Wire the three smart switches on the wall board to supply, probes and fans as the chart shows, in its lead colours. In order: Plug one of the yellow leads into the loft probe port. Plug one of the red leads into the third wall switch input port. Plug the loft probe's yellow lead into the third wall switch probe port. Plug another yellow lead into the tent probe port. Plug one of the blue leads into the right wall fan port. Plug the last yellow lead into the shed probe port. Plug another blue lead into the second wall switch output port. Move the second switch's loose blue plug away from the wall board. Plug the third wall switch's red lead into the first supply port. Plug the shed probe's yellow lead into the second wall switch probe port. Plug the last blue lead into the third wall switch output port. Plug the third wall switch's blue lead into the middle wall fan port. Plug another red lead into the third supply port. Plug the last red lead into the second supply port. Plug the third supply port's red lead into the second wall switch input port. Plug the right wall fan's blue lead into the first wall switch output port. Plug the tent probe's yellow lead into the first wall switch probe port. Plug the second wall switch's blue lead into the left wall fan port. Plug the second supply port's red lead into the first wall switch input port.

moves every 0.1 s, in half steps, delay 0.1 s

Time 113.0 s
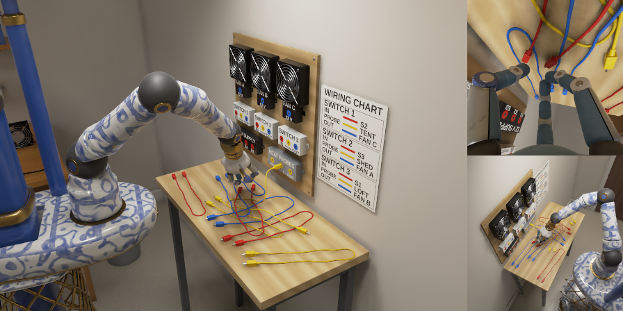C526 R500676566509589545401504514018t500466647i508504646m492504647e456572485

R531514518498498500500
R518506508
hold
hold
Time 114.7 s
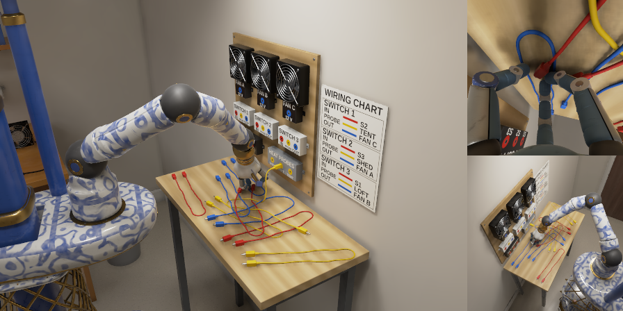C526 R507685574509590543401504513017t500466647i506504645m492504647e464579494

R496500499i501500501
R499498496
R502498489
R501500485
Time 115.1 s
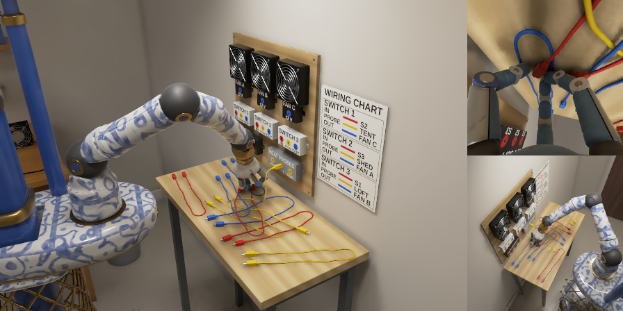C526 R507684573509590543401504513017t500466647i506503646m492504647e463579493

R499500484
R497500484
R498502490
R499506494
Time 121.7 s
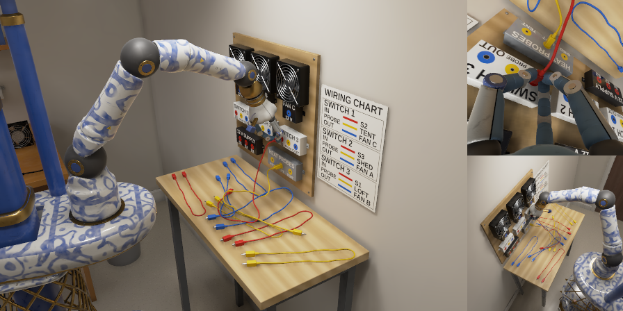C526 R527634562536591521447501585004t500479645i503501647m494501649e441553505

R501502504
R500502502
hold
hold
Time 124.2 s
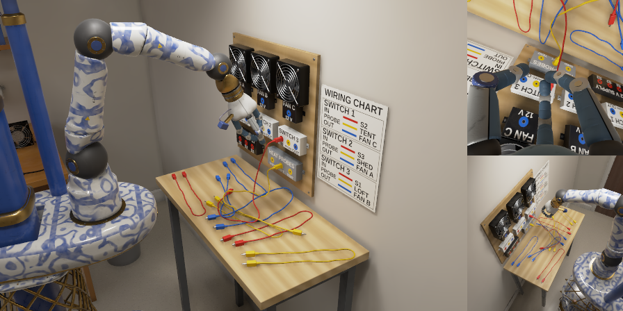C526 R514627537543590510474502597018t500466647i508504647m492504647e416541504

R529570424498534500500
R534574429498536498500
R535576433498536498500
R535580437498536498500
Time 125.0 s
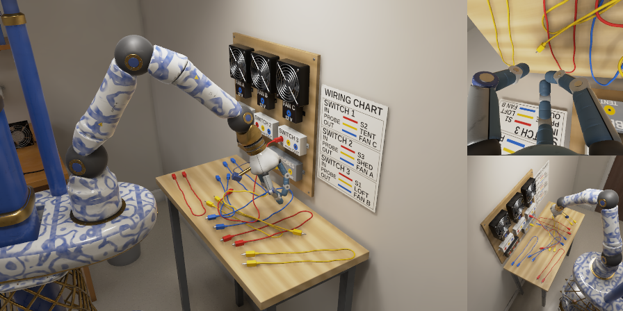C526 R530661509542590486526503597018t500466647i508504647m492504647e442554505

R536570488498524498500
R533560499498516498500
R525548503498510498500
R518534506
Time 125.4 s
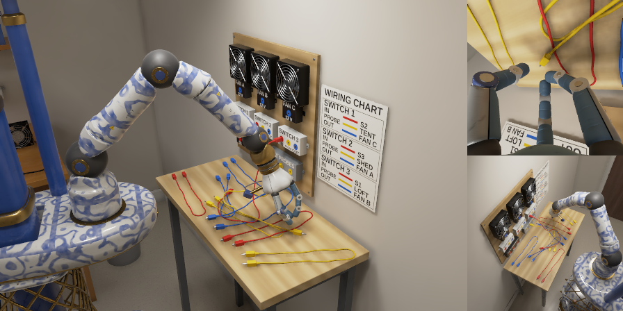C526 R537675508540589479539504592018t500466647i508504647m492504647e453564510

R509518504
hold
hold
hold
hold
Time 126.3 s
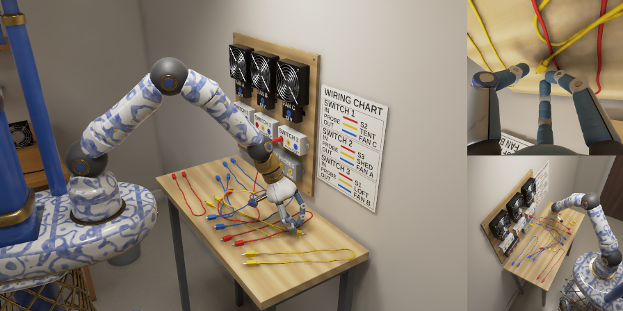C526 R539682507540590482535503594018t500466647i508504647m492504647e457568509

R505520503
R502512502
R502506502
Ri500501500
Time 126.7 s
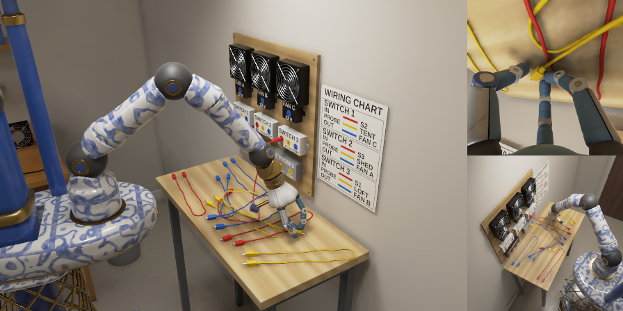C526 R540684508540590483534503594017t500466647i507503646m492504647e459570509

hold
R500500500i501503501
hold
R498500500i501502501
R496500501i500501501
R497500503
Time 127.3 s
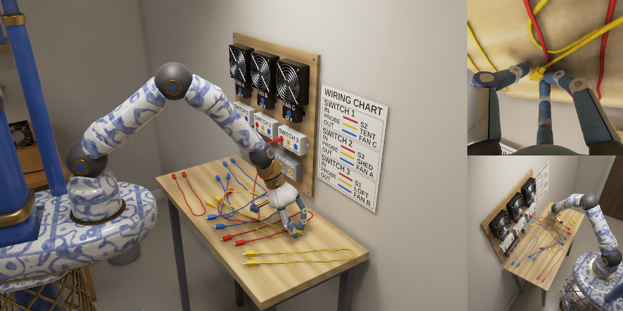C526 R540684508540590483534503594018t500466647i506504646m492504647e459570509

R497500503
R496500501
R496502501i501500500
R498504500
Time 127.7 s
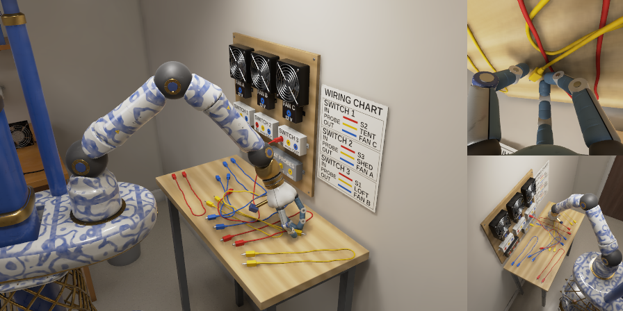C526 R539684508540590483534503594017t500466647i505504646m492504647e459569510

R498504500
hold
hold
R502504498t500504499i500499501m504499499
R502506498t500506499i498498501m506498499
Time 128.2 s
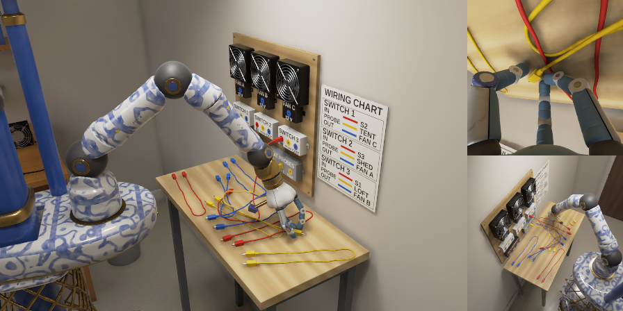C526 R539685508540590483534503594017t500466647i504503645m491504647e459569510

hold
Rt500505500i498498501m507498499
Rt500504501i497498501m508497499
R503504497t500504500m509497498
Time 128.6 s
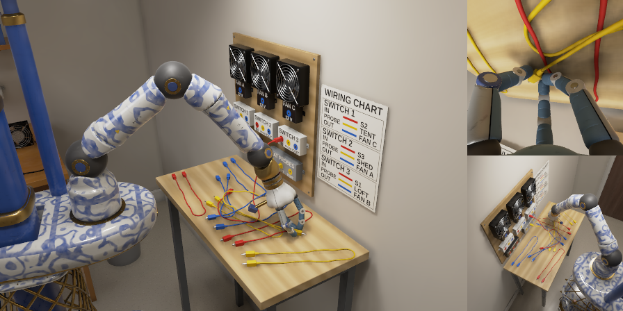C526 R539685508540590483534503594010t500473647i502501646m491503649e459569510

R503498497t500505500
R502490498t500507498i492496495m516494492
R502476498t500520491i475486480m532485476
R500466500t500531483i463480462m542478459
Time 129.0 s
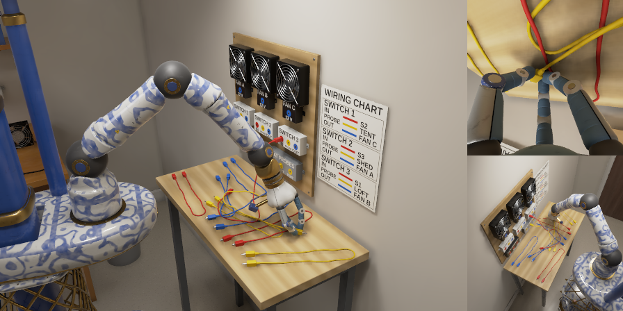C526 R539682508540590483534503594007t500476646i503500648m493501649e458568509

R500476500t500525487i468483470m537482467
R500490500i468483471m536482468
R500498500
hold
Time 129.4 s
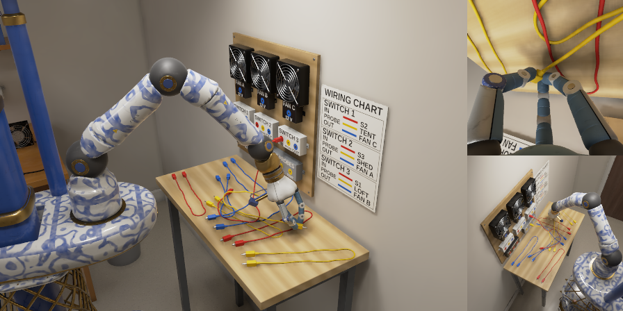C526 R539679508540590483534503594005t500478646i502500647m493500649e456567508

R500498500
R493484495
R484464493500498500500
R472444494500490500500
R467430497500480500500
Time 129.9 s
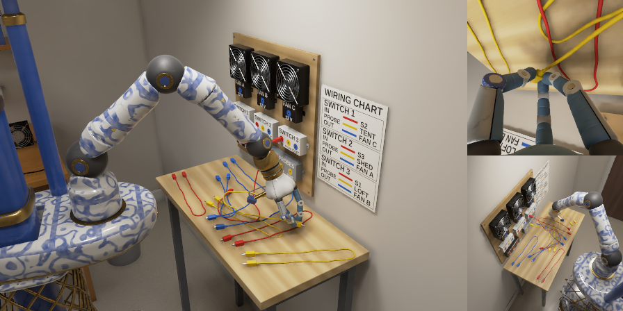C526 R537674507541590484532503595005t500478646i502500647m493500649e451561506

R462418506500470500500t500525487i467482469m538482466
R460416515502464500500t500528484i464480463m541480460
R459420529502462500500t500531482i462479458m543479455
R460424541502460500500t500532480i461478455m544478452
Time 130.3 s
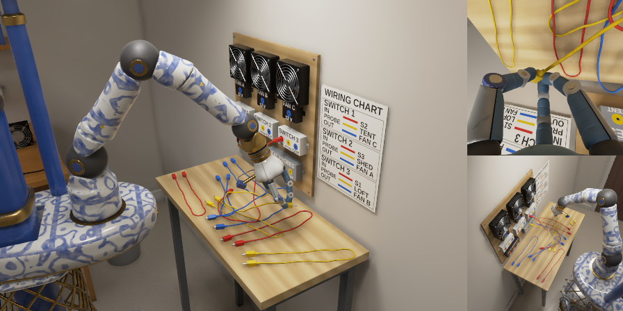C526 R528656509544590493510503599005t500478646i502500647m493500649e435550498

R462430553500460500500
R465438563500462502500
R467448573502462502500t500531481
R472456580502462500500
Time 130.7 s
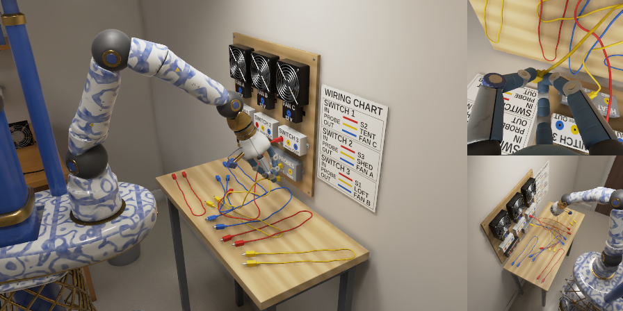C526 R520642522544589506481503598004t500478645i502501647m493501649e424545497

R484468585502462500500e497500488
R500480584502464500500e521512483
R517496570502470502500e540520487
R529508557502476502500t500529483i463479459m543479456
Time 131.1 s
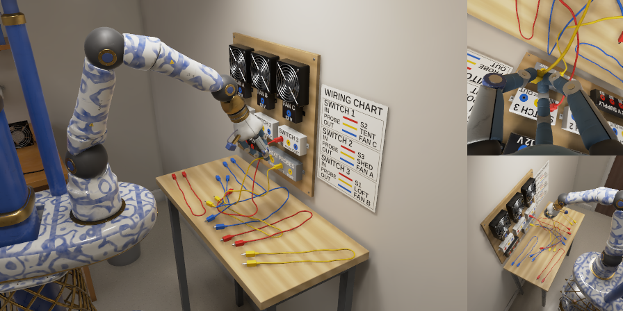C526 R517636540541589518456503590004t500478645i502501647m493500649e427547495

R533514540502486500500t500524488i468482469m538482466
R529514522502494500500t500522489i469483471m537482468
R515508511
hold
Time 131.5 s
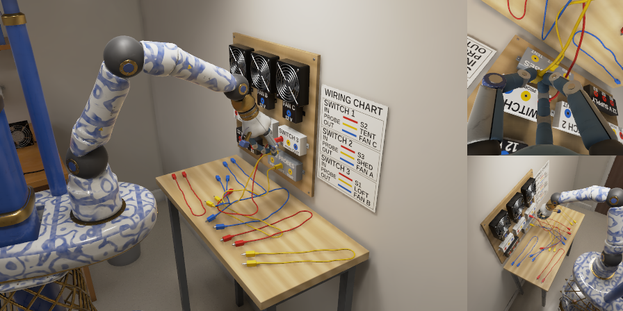C526 R523639548539589522447502585005t500478645i502501647m493501649e435551495

hold
hold
hold
R505490505500498498500
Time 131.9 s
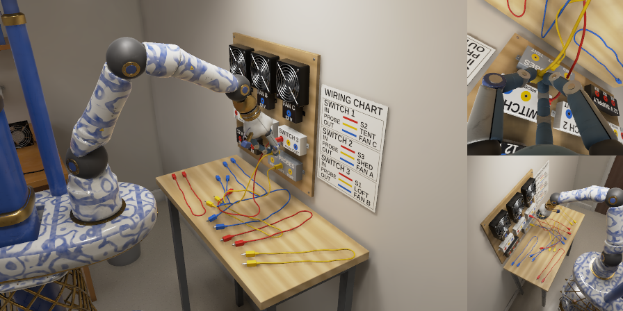C526 R523639548539589522447502585005t500478645i502501647m493501649e435551495

R509480512
R512480516502498498500
R513484514
R512490510500498500500
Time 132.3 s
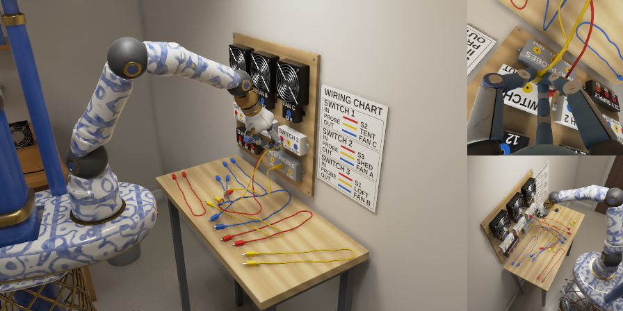C526 R526635551540588524446502584005t500478645i502501647m493501649e436551495

R510494506500498500500
R510498506
R507500505
R507500505
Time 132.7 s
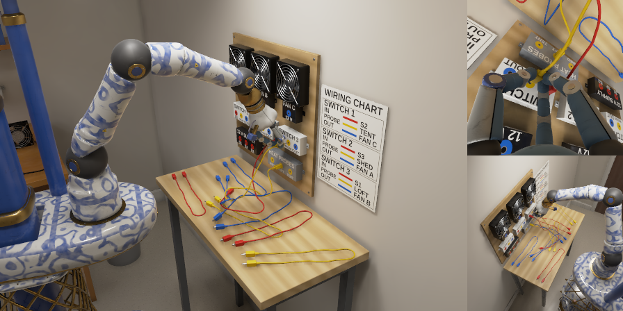C526 R528635552540589524445502584005t500478645i502501647m493501649e438552496

R507498505
R509500504
R510500506
R511500506
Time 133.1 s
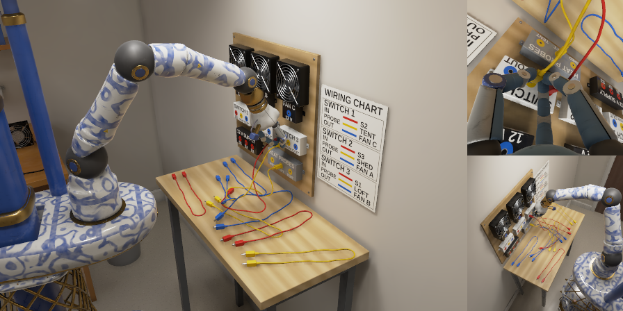C526 R530635553540589524445502584005t500478645i502501647m493501649e440553496

R513500505t500526486i466481466m540480463
R514500507t500529483i463479460m542479457
R514500507t500532481i461478455m544478452
R516502509
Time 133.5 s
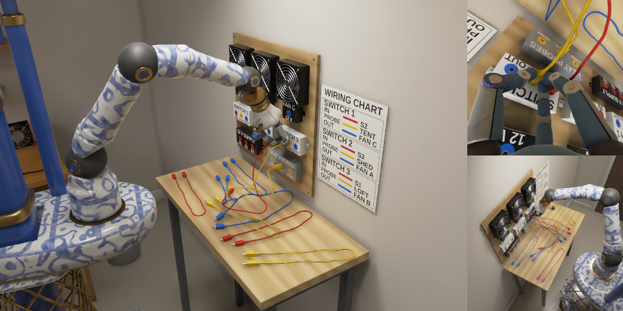C526 R531634554540589524445502584004t500478645i502501647m493501649e442555497

R516502509t500531481
R514502507
hold
R507502505i460478455
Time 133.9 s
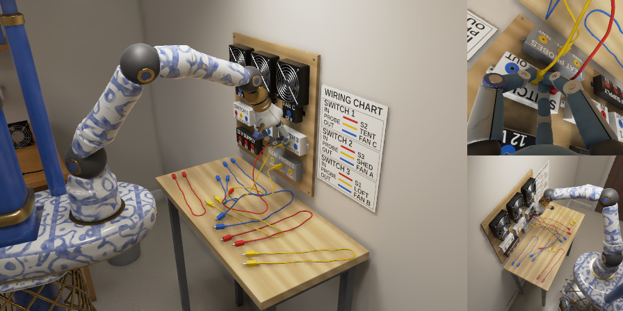C526 R532635554540589523446502584004t500479645i503501647m494501649e443555498

R502500502
R500500500
R500500500
R500498500
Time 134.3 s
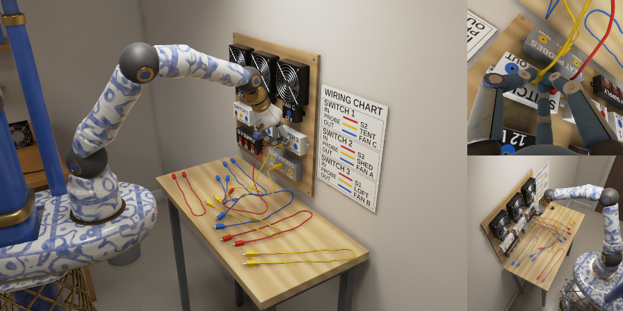C526 R532635554540589524446502584004t500479645i502501647m493501649e442555497

hold
hold
Rt500496499i488494490m517493488
Rt500482499i505503500m498504499
Rt500484498
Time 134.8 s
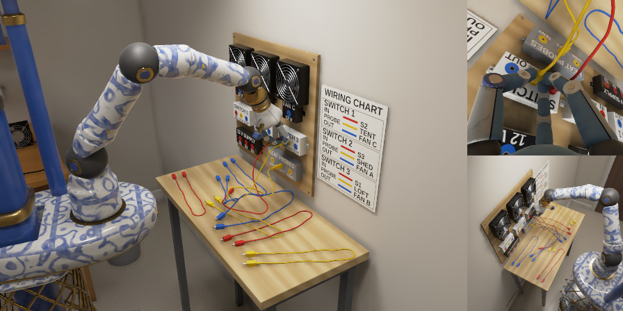C526 R532634555540588524445502584007t500476645i503500647m493500649e442555497

Rt500482498i503504500m500503498
R500500498t500498501m501503498
Rt500506502m502502497
Rt500510502m501501499
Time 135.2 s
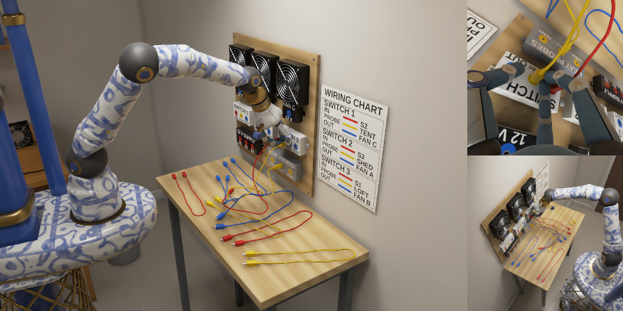C526 R532634554540588524445502584022t500460644i507504647m493504647e442555497

Rt500505502m500499500
R500500500t500501501
Rt500499501
hold
hold
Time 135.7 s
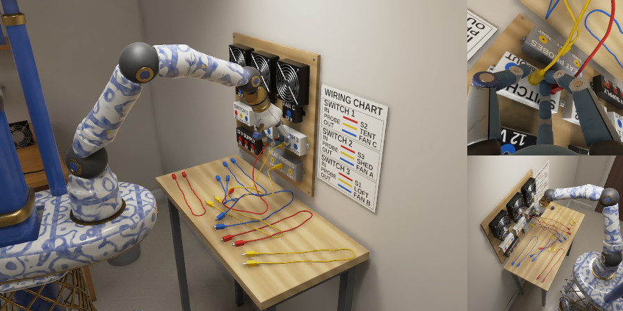C526 R532634554540588524445502584017t500467647i507504647m492504646e442555497

R489486494
R475470489
R459454482500502500500
R452446478500508500500
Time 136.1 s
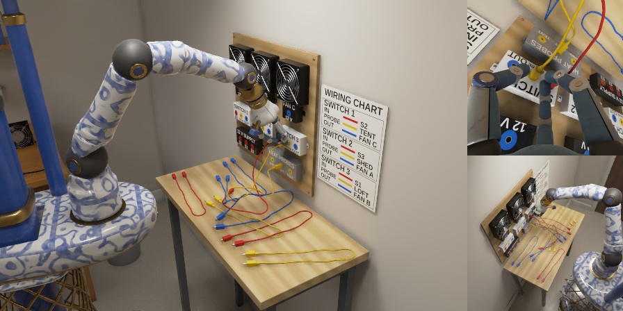C526 R527629552541588524446502584018t500467647i507504647m492504647e435550496

R454452477500520500500
R460464478500532502500
R470476476500536502500
R478486476498534500500
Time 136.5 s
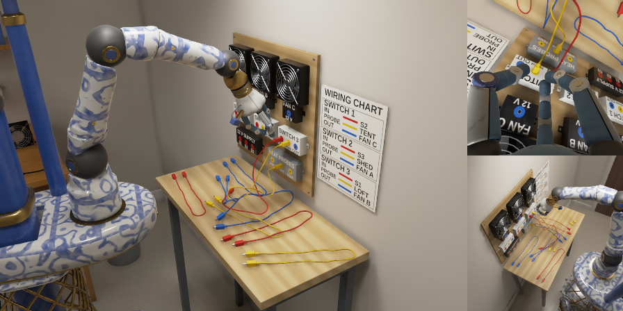C526 R518620546545588515465502594018t500467647i507504647m492504647e421543501

R487492486498522500500
hold
hold
hold
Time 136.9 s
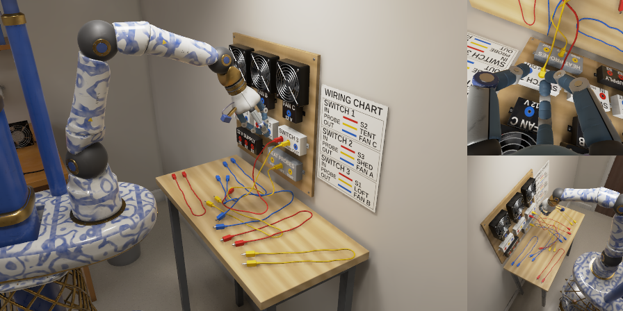C526 R517619544546588510474502597018t500467647i507504647m492504647e418542504

hold
R501502496502504502500
R505510485508516507500
R510520471515532513500
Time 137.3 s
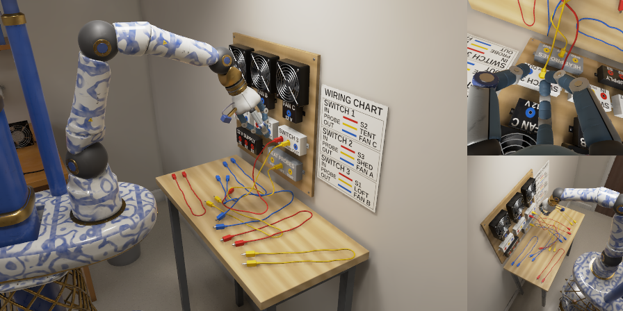C526 R517620543544589510479499598018t500467647i507504647m492504647e419542503

R515530456520548518500
R516540441524562525500
R514554432525576531500
R512566424526590535500
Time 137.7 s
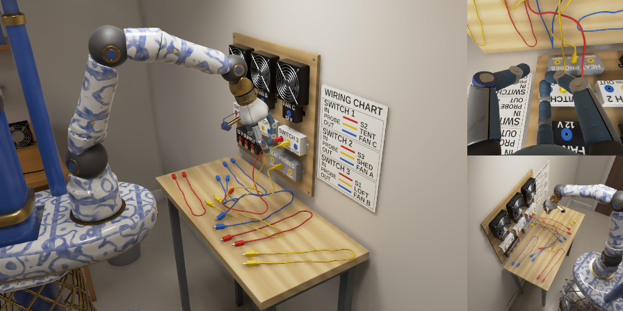C526 R520630531531595509527483595018t500467647i507504647m492504647e428546499

R508578416525604540500e561534489
R501584412520610543500e566540494
R493590411512618546500e569546495
R485592411504622546500e571552497
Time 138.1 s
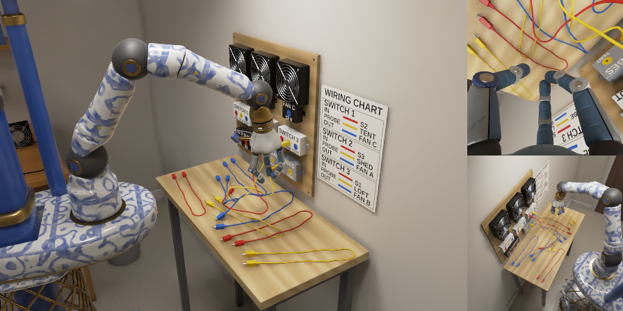C526 R520648512506599508592492539018t500467647i507504647m492504647e442555497

R479590414494622546500e568556502
R474582420485618544500e563558509
R472572426478612540500e558558514
R471560433471606537500e551556518
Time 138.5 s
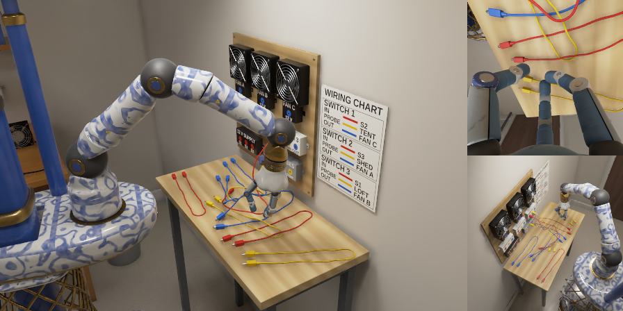C526 R514666494479597507585522452018t500467647i507504647m492504647e456568498

R473550440466596534500e545554521
R477540450465582528500e540550522
R479528460466570522500e531544520
R483518467469558517500e522536518
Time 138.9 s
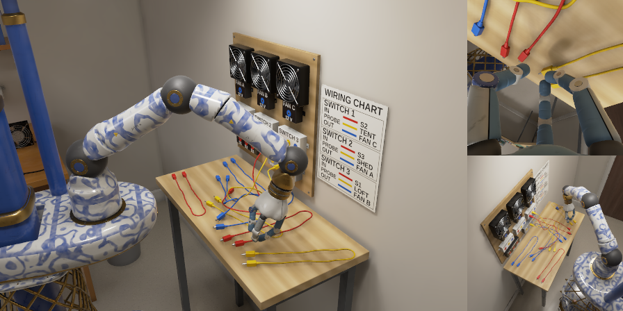C526 R508675482461592503532517407018t500467647i507504647m492504647e465579502

R488512474474544514500e518530517
R494508483479530509500
R496506493489518505500
R498502498
